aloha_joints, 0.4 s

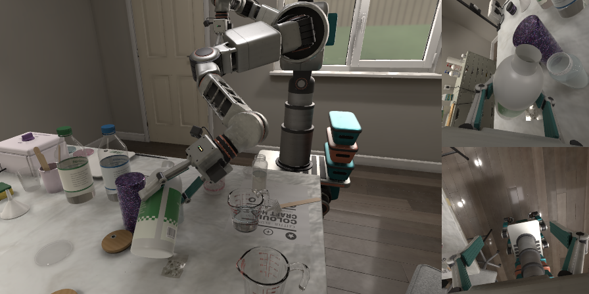R joints 115 8 -91 98 -101 108 -125, 418 26 361, 0 0 -100, 0 -100 0, 144. L joints 76 35 118 92 129 102 -31, 305 909 127, 67 51 -54, -21 -57 -79, 79. Torso joints 295. Camera 12 1348 473, 28 -88 -39, -95 -30 -2
[1.324, 0.619, 2.064, 1.603, 2.254, 1.780, -0.542, 0.55, 2.007, 0.145, -1.592, 1.719, -1.757, 1.882, -2.179, 1.00, 0.295]

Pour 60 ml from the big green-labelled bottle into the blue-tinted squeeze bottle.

[1.325, 0.611, 2.063, 1.618, 2.268, 1.785, -0.558, 0.48, 2.006, 0.148, -1.591, 1.722, -1.757, 1.881, -2.177, 1.00, 0.295]
